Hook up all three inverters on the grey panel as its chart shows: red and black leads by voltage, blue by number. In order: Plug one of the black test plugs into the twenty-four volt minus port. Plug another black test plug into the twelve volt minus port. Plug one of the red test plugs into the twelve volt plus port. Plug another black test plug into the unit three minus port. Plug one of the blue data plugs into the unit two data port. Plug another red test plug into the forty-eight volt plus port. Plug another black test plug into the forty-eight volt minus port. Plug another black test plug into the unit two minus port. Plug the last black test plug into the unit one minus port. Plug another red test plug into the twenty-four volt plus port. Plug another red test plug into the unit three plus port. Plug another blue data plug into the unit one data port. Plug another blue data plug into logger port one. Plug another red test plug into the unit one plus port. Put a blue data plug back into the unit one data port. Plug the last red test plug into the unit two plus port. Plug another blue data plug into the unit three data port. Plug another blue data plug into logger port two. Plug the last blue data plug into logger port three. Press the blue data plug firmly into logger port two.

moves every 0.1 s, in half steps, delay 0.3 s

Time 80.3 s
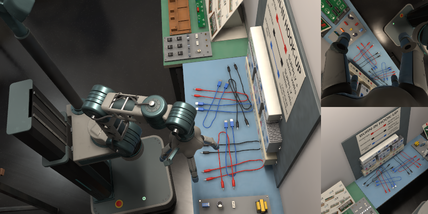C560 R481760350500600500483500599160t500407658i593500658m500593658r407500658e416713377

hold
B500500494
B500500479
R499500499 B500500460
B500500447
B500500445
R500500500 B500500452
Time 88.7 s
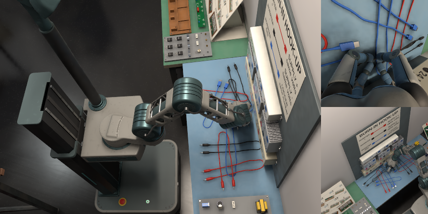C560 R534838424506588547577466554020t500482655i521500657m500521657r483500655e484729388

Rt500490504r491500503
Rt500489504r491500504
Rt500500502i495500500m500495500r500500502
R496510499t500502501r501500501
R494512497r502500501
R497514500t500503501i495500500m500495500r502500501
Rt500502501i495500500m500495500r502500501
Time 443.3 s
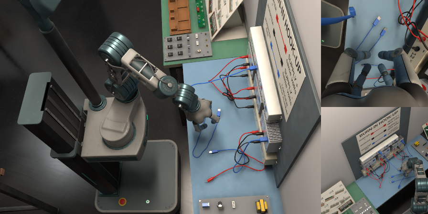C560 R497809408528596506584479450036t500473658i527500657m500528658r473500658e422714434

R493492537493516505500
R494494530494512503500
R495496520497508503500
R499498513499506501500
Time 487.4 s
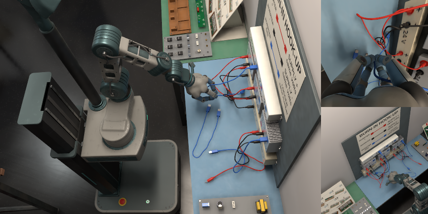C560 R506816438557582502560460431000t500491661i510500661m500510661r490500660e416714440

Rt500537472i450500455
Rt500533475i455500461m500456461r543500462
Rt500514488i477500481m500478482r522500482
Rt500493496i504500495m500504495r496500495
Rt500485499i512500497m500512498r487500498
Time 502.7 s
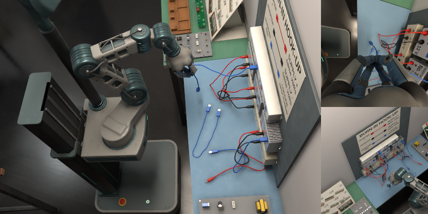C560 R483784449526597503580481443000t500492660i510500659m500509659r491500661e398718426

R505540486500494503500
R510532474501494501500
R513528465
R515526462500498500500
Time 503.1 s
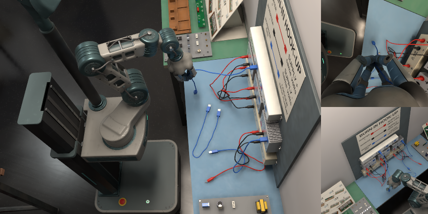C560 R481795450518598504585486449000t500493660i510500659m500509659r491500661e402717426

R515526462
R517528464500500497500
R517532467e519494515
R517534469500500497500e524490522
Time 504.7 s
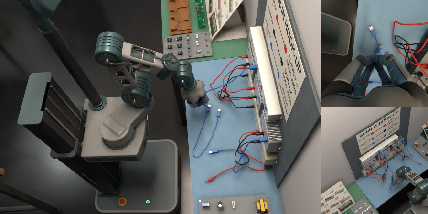C560 R491817432520598505586485452000t500493660i510500659m500509659r491500661e419713431

Rt500484497i519500498m500519498r477500499
Rt500478499i523500499m500523499r478500498
Rt500479501i523500501m500525501
Rt500489500i511500500m500512501
Rt500496500i502500501m500503501
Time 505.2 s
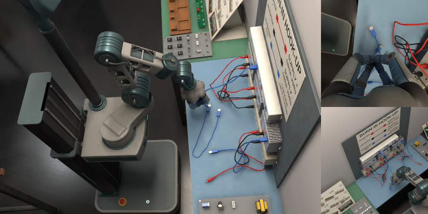C560 R491817432520598505586485452013t500484656i518500656m500516656r482500658e419713431

R500498500i498500500m500498501
R497492500500500503500
R493486499499498507500i499500500
R484474499496498513500e496498510
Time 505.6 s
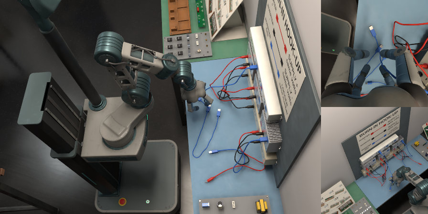C560 R491817432520598505586485452046t500468657i533500657m500533657r469500657e419713432

R476462500495496520500e495498512
R465454503493492526500
R461452507490488526500i499500500m500498500r501500500
R459460525490474523500t500504499i494500498m500493498r507500498
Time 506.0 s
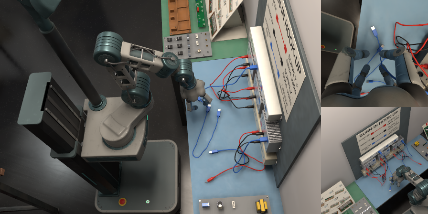C560 R489813431513599504588490453045t500468657i532500657m500532658r468500657e418713433

R459474539490464520500t500503500i498500500m500498500r502500500
R471490541492464515500t500506498i492500497m500491497r508500497
R483498533498470509500t500499500i501500500m500501500r499500500
R491500519t500499501i502500501m500502501r498500501
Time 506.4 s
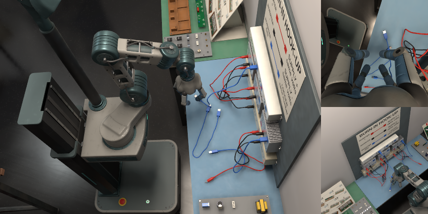C560 R480804435496600498594503466040t500470657i529500657m500528657r471500657e415713433

R497500506500494503500
hold
R501500499500500500500
hold
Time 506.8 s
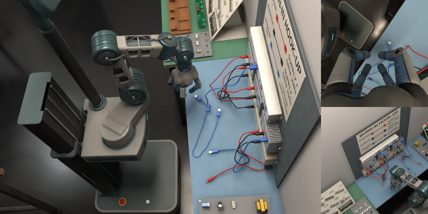C560 R477804440492600495598507482038t500471657i528500657m500528657r472500657e416713433

R500500500
hold
R502502504501494499500
R505506510504484498500
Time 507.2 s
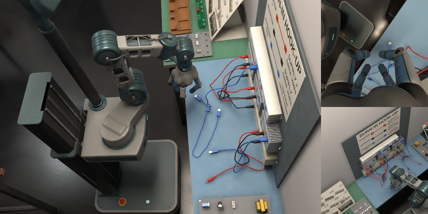C560 R477804440492599494598507482039t500470658i529500657m500529658r471500657e416713433

R507514520508466500500t500501500i499500500r501500500
R513522531513446498500
R517528540515428495500m500499500
R518530546518416492500i499500500
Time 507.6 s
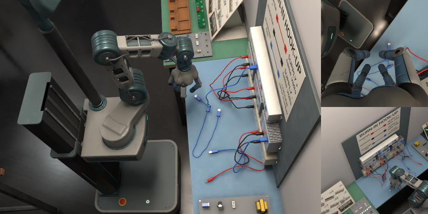C560 R477805442493600496599507490039t500470658i529500657m500529658r471500657e417713433

R521534546521410492500t500501500i499500500r501500500
R524538539522408493500
R531542525524408497500
R537544512527410503500
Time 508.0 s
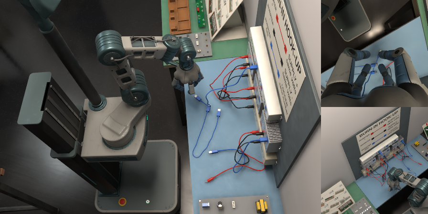C560 R481811451496600504590502543038t500471658i528500657m500528658r472500657e423713432

R541544502529416507500e614510485
R542542495529424507500
R535534491527440506500
R525524490520460505500
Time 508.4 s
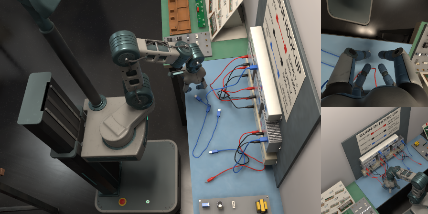C560 R487819456489598517545490589037t500472658i528500657m500528658r472500657e442714429

R514514494511478502500
R506506500506492500500
hold
hold
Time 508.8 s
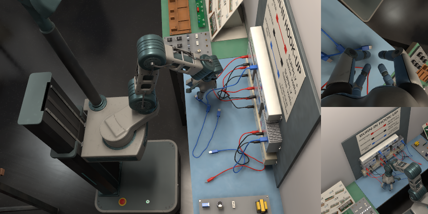C560 R494826454476594526509476597037t500472658i528500657m500528658r472500657e458717425

R499498499500500500500
hold
R500500500
hold
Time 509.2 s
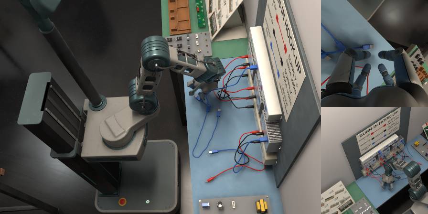C560 R494826455476593527507474596037t500472658i528500657m500528658r472500657e459717425

hold
R492516490
R484534482
R479546478500502500500
R481550480
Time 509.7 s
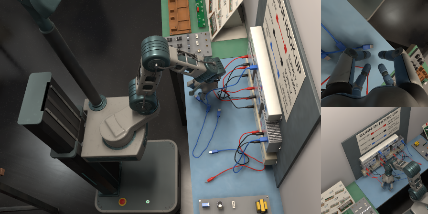C560 R494826455476593527507474596037t500472658i528500657m500528658r472500657e459717425

R487544488
R496532496
R500516500497500500500
Rt500503499i493500498m500492497r505500498
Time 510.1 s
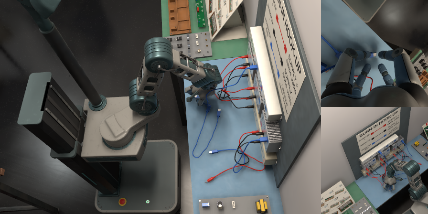C560 R490836450476593527508474596037t500472658i528500657m500528658r472500657e464719423

Rt500512494i478500490m500478489r519500491
Rt500520489i466500480m500466480r531500482
Rr528500483
Rt500514493i485500490m500487492r523500486
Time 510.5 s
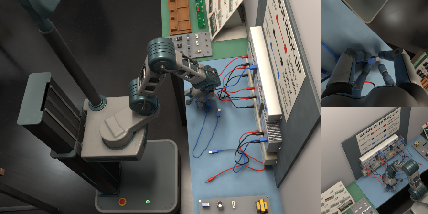C560 R490838450476594525508476597029t500477656i525500657m500525656r477500655e464720424

Rt500513494i486500491m500497499r522500488
Rt500520489i475500482m500492496r532500479
R499504501t500522487i473500479m500491494r534500476
Rm500491493r535500475
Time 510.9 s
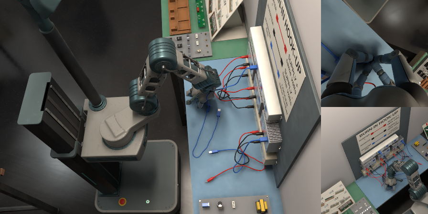C560 R490839450476594526508476597000t500480653i513500651m500499642r481500653e465720424

R499506501i473500479m500497498
hold
hold
R499504501
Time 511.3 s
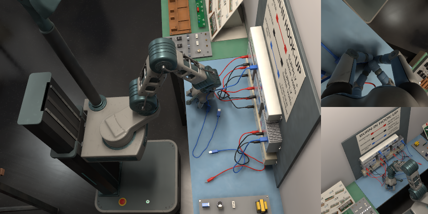C560 R490839450476594526508475597000t500481653i512500651m500492638r481500653e465720424

R499502501
R499498501
R499492501
R499482501t500519489i475500480m500501501r532500478
R500470500t500514493i482500487m500507506r526500485
R500464500t500513494i483500488m500509507r524500486
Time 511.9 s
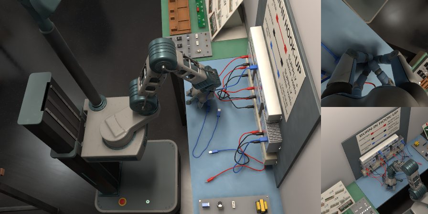C560 R490838450476594526508475597000t500481653i512500651m500492638r481500654e464720424

R500466500
R500476500m500507505
hold
hold
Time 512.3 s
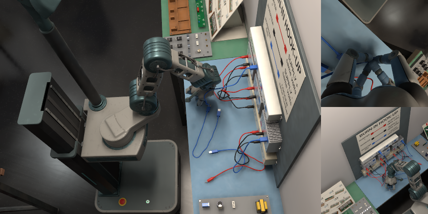C560 R490832450476594526508475597000t500481654i512500651m500494640r480500654e459717423

hold
hold
R499490501500512500500
R496476507499528499500
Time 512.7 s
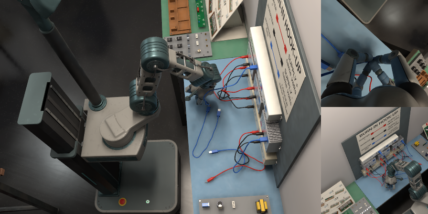C560 R490830450476594526508475597000t500481654i512500651m500494639r480500654e458717423

R492458512497550497500
R488446516494568497500t500516492i479500484m500502503r529500482
R494436516496582499500t500518490i475500480m500499500r533500478
R502432515499590499500t500521488i472500476m500496497r536500474
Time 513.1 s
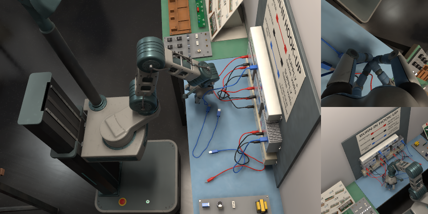C560 R489826452482594529527476593000t500481654i512500651m500494639r480500654e451715423

R515434513501592499500m500497498e398498529
R523436510503592497500e411502530
R529436507507592495500
R534436504511590494500
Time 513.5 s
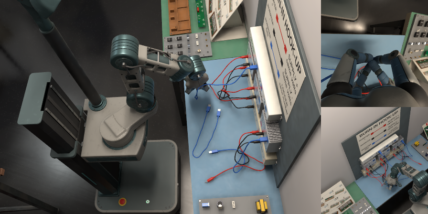C560 R490812455504595532576477560000t500482654i511500651m500492638r480500654e428713428

R541436502514588491500
R554436500513586485500
R571434497513582480500i483500486m500504505
R582436493513576474500i485500488m500507508
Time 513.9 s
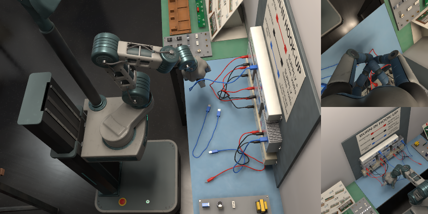C560 R498799456528592528596471500000t500481654i504500647m500488634r481500654e413714432

R590448490511564467500
R591462486508552459500
R590482482502536456500
R585498480499524456500
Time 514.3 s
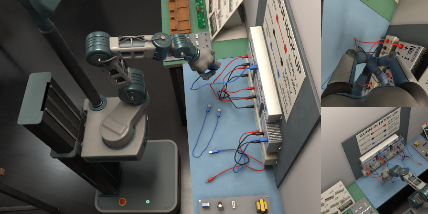C560 R515786454555582514575458449000t500481654i502500646m500487633r481500654e410714434

R576508482503516464500
R560510487506514473500
R541508494508512483500
R525506499507508490500
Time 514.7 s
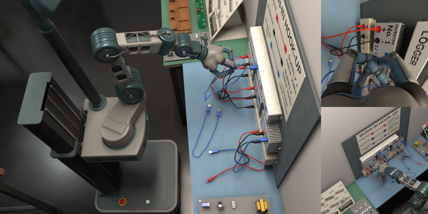C560 R533783450577563502549442434000t500481654i502500646m500487633r481500654e418713436

R511504499t500518489i487500489m500509509r533500477
R504504498503500497500t500513493i494500495m500514513r526500484
Rt500512494i495500496m500516514r524500485
hold
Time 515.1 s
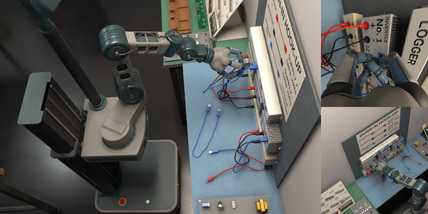C560 R539784449582557500540442429000t500481654i502500646m500487633r481500654e424713438

Rm500514513
hold
hold
hold
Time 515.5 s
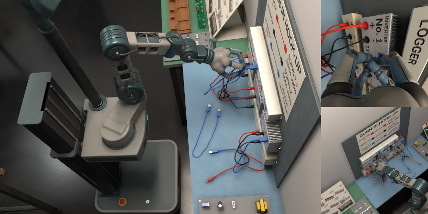C560 R539784449583556500539442429000t500480654i504500647m500489634r481500654e424713438

hold
hold
hold
hold
hold
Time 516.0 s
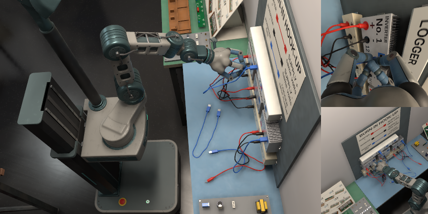C560 R539784449583556500539442429000t500480654i505500648m500489635r481500654e424713438

R504494501502500521500
R509488502506502541500
R513486501505500545500t500515492i490500492m500511510r526500484
R513488501503498538500t500518490i487500489m500508508r530500480
R511492499501498523500t500520488i483500486m500505506r533500477
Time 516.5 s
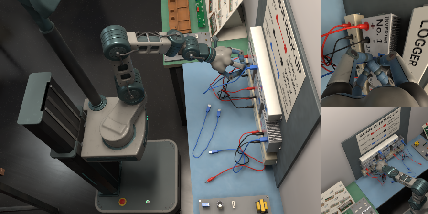C560 R540783450575567501546449427000t500480654i505500648m500489635r481500654e426713437

R510496498499500510500t500522487i482500485m500503505r535500475
R506496500t500520489i485500488m500506507r532500478
R504492498t500514493i492500494m500513512r525500485
R503490497t500513493i494500495m500515512r523500486
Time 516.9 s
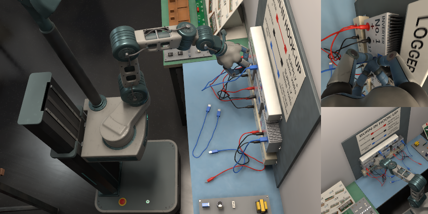C560 R542782450562579502555459427000t500481654i504500647m500488634r481500654e432713436

R503488497t500511495i497500497m500517514r520499489
Rt500512494i495500496m500515513r521499488
Rt500515492i490500492m500511510r526499484
Rt500519489i485500488m500507506r530499480
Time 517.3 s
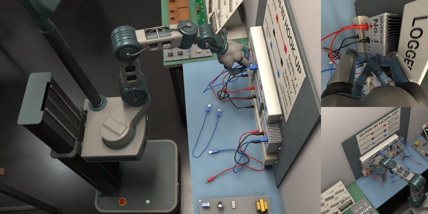C560 R542781450561579502555459427000t500480655i505500648m500489635r481500654e433713436

Rt500521488i482500485m500503504r533499477
Rt500522486i481500483m500502503r534499474
Ri482500484m500503504r534499475
Rt500522487i483500486m500505506r534499475
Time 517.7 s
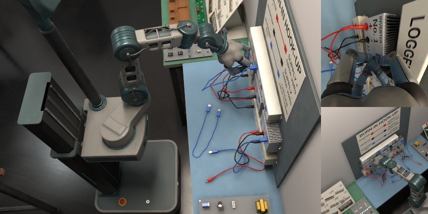C560 R542780450561579502555459427000t500480654i505500648m500489635r482500654e433713436

R503496500
R503494500501500496500
R504494498503500494500
R506494497508500494500
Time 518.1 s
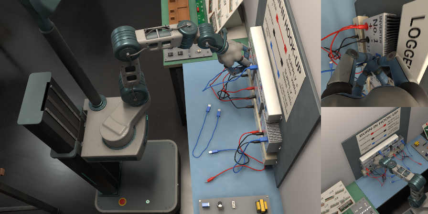C560 R542780450561580502555459427000t500480654i503500647m500487633r482500654e433713436

R504494498503500494500
R504494501491500492500
R503498506487500491500
R503498500498502490500
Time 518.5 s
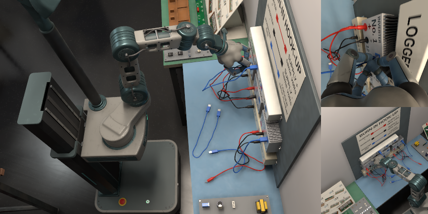C560 R543780449563578504554460426000t500480654i503500647m500487633r482500654e432713435

R504498498505502491500r534499475
R504498498505500494500r533499475
R503498500r533499475
Rr533499475
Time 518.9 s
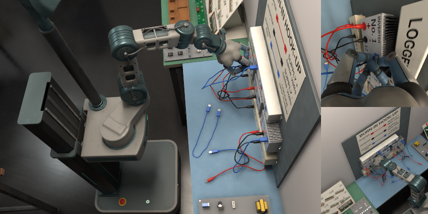C560 R543780450567574501552455427000t500480654i503500647m500487633r482500654e431713436

Rr533498475
Rr533498475
Rr533498475
Rr533498475
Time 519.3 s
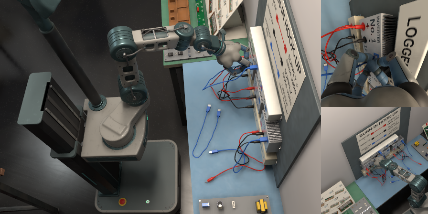C560 R543780450567574502552455427000t500480654i503500647m500487633r482500654e430713436

R503498500500500497500r533498475
R504498501500500494500r533498475
R504498501501500490500r533498475
R506498500501500487500r533498475
R506498500499502483500r533498476
R503500500499502475500r533498476
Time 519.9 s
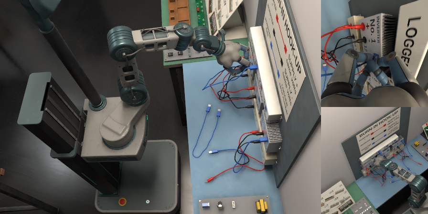C560 R543780450569573502551454427000t500480654i502500647m500487633r482500654e430713436

R503500500500502465500r533498476
R503500500501502457500r533498476
R504502498501502455500t500523485r534500475
R506506500499500456500
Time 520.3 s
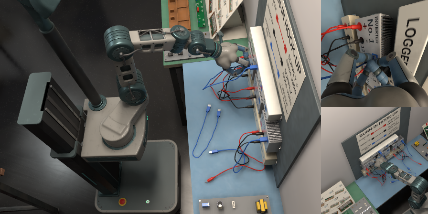C560 R543780450580560501541446427000t500480654i502500647m500487633r483500653e426713437

R510506501500502459500
R516506501499502472500
R510506498t500522487i481500484m500502506r526500479
R507504495t500490505i513500511m500528525r490500508
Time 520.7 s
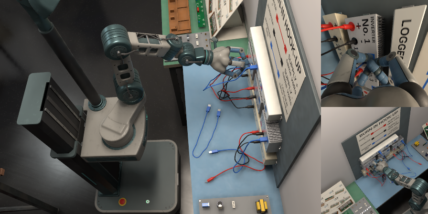C560 R544778450595532500522436426000t500484652i504500647m500488633r491500650e427713439

R510504495500500500500r491500508
R506506497t500490504i511500509m500526523r493500507
Ri504500504m500520517r497500504
Ri500500502m500515512r501500502
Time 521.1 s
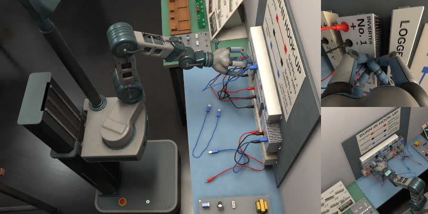C560 R545778450596527500519434427000t500479655i509500653m500492641r488500654e430714440

R513508501m500512510r503500501
Ri498500501m500508507r505500500
Ri497500501m500505505r506500499
Rm500502504r507500499
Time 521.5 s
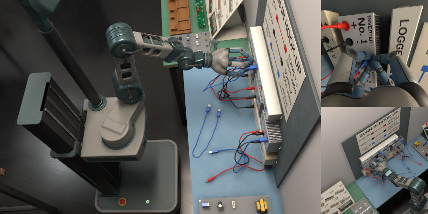C560 R545778449596527500518434427009t500474657i513500656m500502652r486500658e429714440

Ri501500501r508500499
Rt500509497i489500494m500489494r517500491
R513510501t500507497i492500495m500493494r512500492
R507510501t500504499i498500498m500501497r504500495
